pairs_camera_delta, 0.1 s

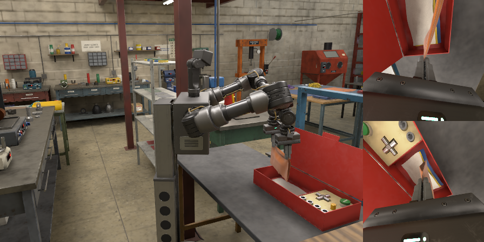R 534 179 1423, 11 96 24, -99 11 0, 2. L 526 135 1600, 10 96 25, -99 11 0, 2. Base. Camera 773, -3 -97 -25

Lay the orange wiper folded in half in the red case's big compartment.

R: position x=+29 y=-1 z=+0 rotation rx=-0.2 ry=-4.8 rz=-3.5 grip=-2 | L: position x=+11 y=+0 z=-2 rotation rx=+0.2 ry=-5.3 rz=-3.4 grip=-1 | base forward=+0 left=+0 turn_left=+0.0
